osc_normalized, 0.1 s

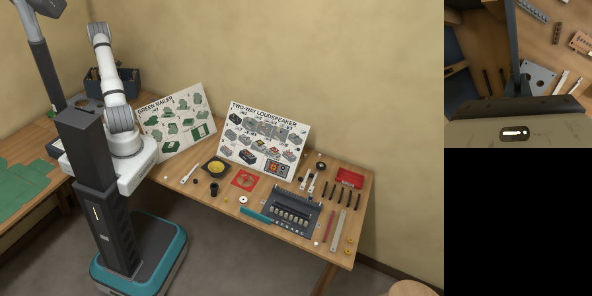R 520 440 953, -2 -1 -100, -91 -41 3, 10. Base. Camera -787 -756 2012, 69 24 -68, 37 -93 5

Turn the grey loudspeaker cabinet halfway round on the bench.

[0.001, -0.037, 0.002, 0.011, 0.001, 0.108, 1.00, 0.000, 0.000, 0.000]
